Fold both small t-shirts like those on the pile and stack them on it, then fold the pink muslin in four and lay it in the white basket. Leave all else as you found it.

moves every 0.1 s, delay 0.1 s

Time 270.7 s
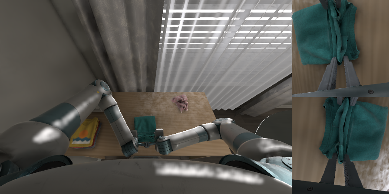C555 R516703298492590542500458591018e603633287 L480703296504591542506542409018e434603329 E500554

R500498496494500500500 L499499495494500499500e480498499
R500498493491500499500 L498499493492500499500e470499498
R501498490489499499500 L499498490490501499500e467500496
R500498488488499499500 L499498488489501499500e466502494
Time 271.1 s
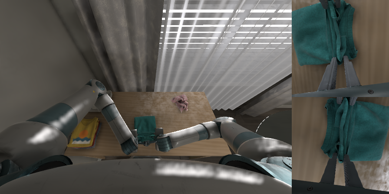C555 R516703297493594534499466594018e604632289 L480703294505594534506534406018e426603328 E500554

R501498486488499500500 L500498487488501499500e466502493
R501498485488500500500 L501499486488501499500e468504492
R501499485489499500500 L501499486489501499500e473504491
R500499486491499499500 L501499487491501499500e479504492
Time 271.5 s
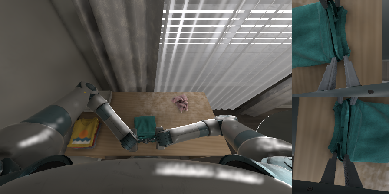C555 R517703293493597521499478598018e605630291 L480703290506597522505521402018e418604326 E500554

R499494489493499499500 L500494490493501499500e481502494
R499485493494500500500 L499485494494500499500e480499495
R499474502492500500514 L498475502493500499514e478486501
R498467513490500500500 L497467512491501500500e478468510
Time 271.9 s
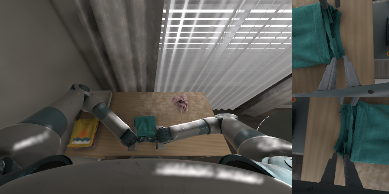C555 R517698290493599511498489599031e605628294 L480698288507599512505511401033e409604324 E500554

R497467527490499499508 L497468526490501500507e480454516
R496474539491499499500 L497474538490501500500e482450517
R496482549492499499507 L496482548492500499506e484452514
R496489553492500500500 L497488552493500499500
